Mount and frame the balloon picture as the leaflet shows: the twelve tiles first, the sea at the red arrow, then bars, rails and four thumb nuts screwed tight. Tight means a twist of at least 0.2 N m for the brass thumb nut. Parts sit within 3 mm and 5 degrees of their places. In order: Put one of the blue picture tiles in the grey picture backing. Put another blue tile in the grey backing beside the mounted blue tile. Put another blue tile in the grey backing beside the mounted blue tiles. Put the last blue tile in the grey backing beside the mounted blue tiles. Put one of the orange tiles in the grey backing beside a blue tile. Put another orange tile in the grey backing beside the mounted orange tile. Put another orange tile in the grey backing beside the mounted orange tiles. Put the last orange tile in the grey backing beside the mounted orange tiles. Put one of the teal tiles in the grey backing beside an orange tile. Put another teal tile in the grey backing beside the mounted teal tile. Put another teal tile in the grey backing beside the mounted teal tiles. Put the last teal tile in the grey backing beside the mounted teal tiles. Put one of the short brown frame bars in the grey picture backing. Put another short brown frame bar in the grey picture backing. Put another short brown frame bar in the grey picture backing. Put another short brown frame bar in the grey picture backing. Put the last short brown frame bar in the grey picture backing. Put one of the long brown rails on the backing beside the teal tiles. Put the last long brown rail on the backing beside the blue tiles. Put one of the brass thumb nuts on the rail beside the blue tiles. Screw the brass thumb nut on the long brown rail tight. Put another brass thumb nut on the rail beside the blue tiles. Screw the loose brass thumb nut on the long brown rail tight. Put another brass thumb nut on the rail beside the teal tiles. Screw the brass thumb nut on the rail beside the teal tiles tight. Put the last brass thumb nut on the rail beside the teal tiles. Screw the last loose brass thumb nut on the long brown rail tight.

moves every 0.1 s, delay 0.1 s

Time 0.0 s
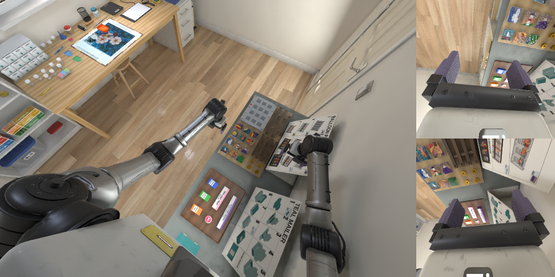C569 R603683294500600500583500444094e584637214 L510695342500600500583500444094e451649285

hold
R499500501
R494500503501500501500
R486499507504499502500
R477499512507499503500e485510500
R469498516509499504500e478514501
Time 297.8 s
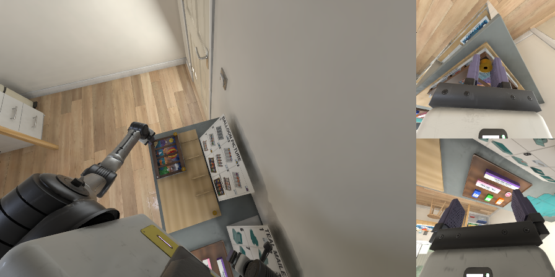C569 R535681189483598487580506440094e495633129 L408731334500600500568500573024e395645264

L500500500500560500500
L500500500500560500500
L500500500500559500500
L500500500500559500500
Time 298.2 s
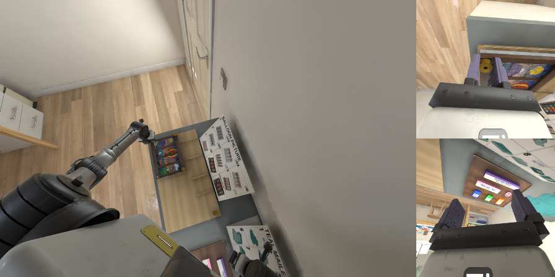C569 R535681189483598487580506440094e495633129 L408731334500600500600500498024e388639269

L500500500500560500500
L500500500500560500500
L500500500500559500500
L500500500500559501500
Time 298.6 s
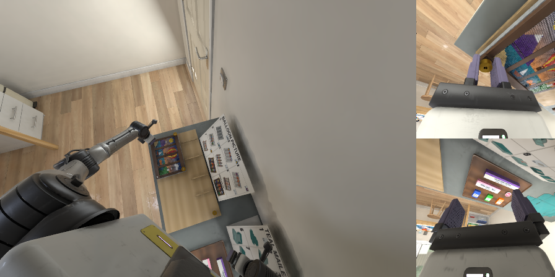C569 R535681189483598487580506440094e495633129 L408731334500600500565500424024e383634275

L500500500500560501500
L500500500500560500500
L500500500500559500500
L500500500500559500500
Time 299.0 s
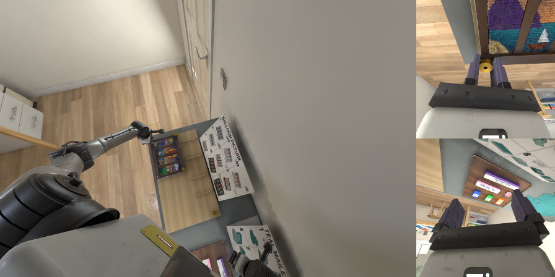C569 R535681188483598487580506440094e495633129 L408731334500600500485500401024e381629281

L500500500500559500500
L500500500500560500500
L500500500500560500500
L500500500500556500500
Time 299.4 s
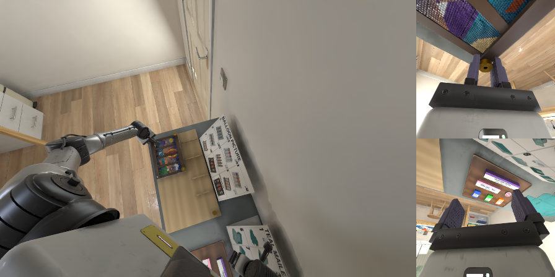C569 R535681189483598487580506440094e495633129 L408731334500600500416500445024e381625286

L500500500500535500500
L500500500500514500500
hold
hold
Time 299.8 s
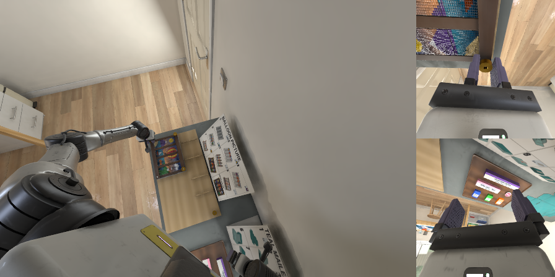C569 R535681188483598487580506440094e495633129 L408731334500600500401500485024e381624287

L500500500500500500514
L500500500500500500509
hold
hold
L500500500500496500500
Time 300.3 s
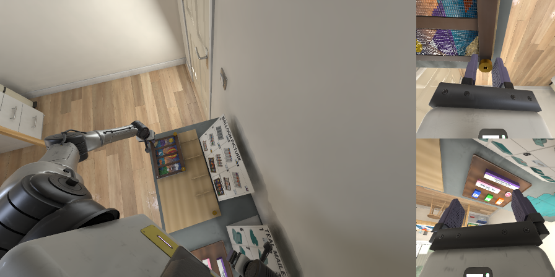C569 R535681189483598487580506440094e495633129 L408731334500600500401500485037e381624287

L500500500500477500500
L500500500500455500500
L500500500500443500500
L500500500500441500500
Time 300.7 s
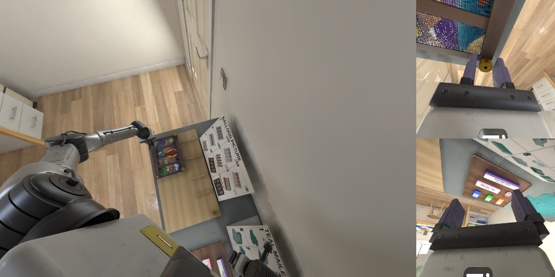C569 R535681188483598487580506440094e495633129 L408731334500600500416500446033e381626285

L500500500500441500500
L500500500500441501500
L500500500500440501500e504513485
L500500500500440500500
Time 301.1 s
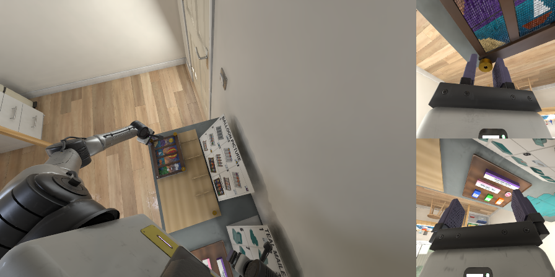C569 R535681189483598487580506440094e495633129 L408731334500600500484500401033e382630280

L500501499500440500500
L500500500500441500500
L500500500500441500500
L500500500500441500500
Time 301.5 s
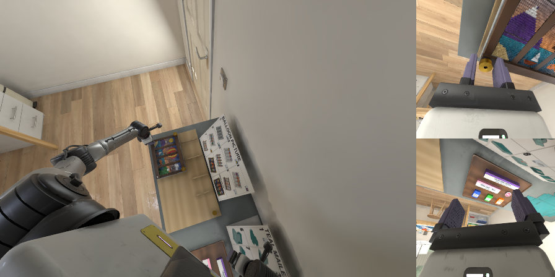C569 R535681189483598487580506440094e495633129 L408731334500600500564500423033e384635274

L500500500500440500500
L500500500500440500500
L500500500500441501500
L500500500500441501500
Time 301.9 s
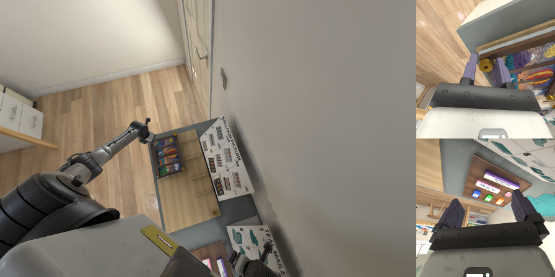C569 R535681188483598487580506440094e495633129 L408731334501600500600499497033e389640268

L501500501500441500500
L500500500500441500500
L500500500500441500500
L501500500500440501500
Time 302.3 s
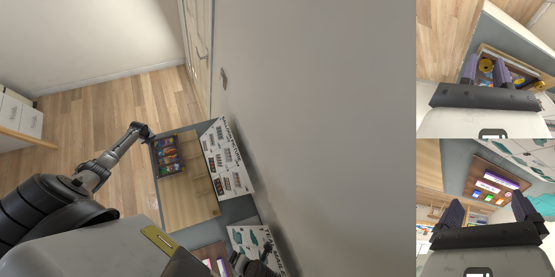C569 R535681189483598487580506440094e495633129 L408731334500600500569500573033e396646263

L501500500500440501500
L500500500500441500500
L500500500501441500500
L500501500500441501500
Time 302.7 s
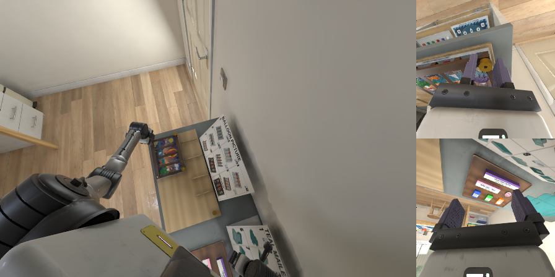C569 R535681188483598487580506440094e495633129 L408731334501600500491500600033e406651260

L501501500500441501500
L500500501500444500500
L500499500500464500500
L500500500500486501500
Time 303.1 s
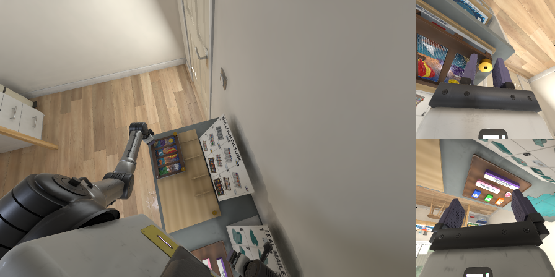C569 R535681188483598487580506440094e495633129 L408731334501600500422501563033e417655259

hold
hold
L500500500500501500467
hold
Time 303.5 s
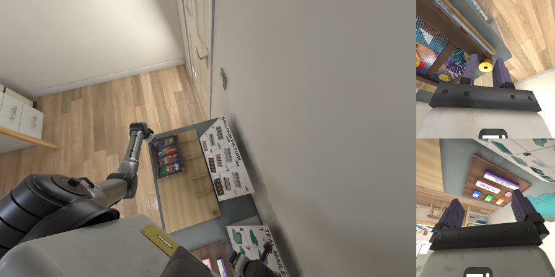C569 R535681188483598487580506440094e495633129 L408731334500600500419500559033e418655259

L500500500500500500500
hold
hold
hold
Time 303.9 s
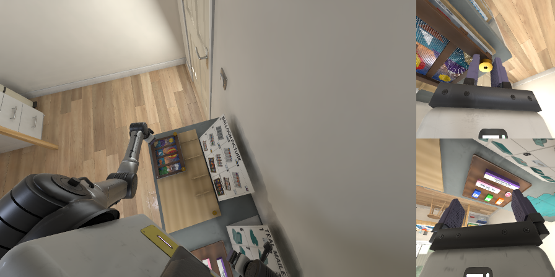C569 R535681189483598487580506440094e495633129 L408731334500600500419500559025e418655259

L500500500500504500500
L500500500500523500500e484496500
L500500500500545500500
L500500500500557500500
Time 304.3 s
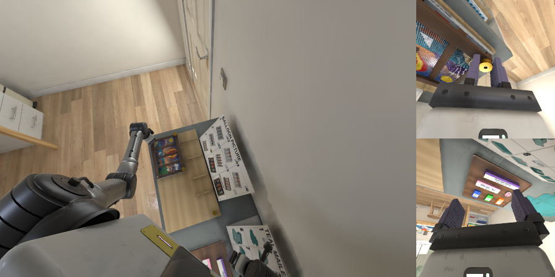C569 R535681188483598487580506440094e495633129 L408731334500600500433500575024e412653259

L500500500500560500500
L500500500500560500500
L500500500500559500500
L500500500500559500500
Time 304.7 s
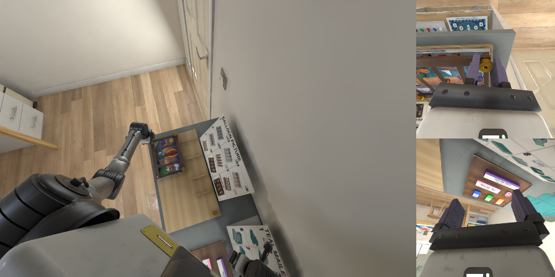C569 R535681188483598487580506440094e495633129 L408731334500600500512500599024e402649261

L500500500500560500500
L500500500500560500500
L500500500500559500500
L500500500500559500500
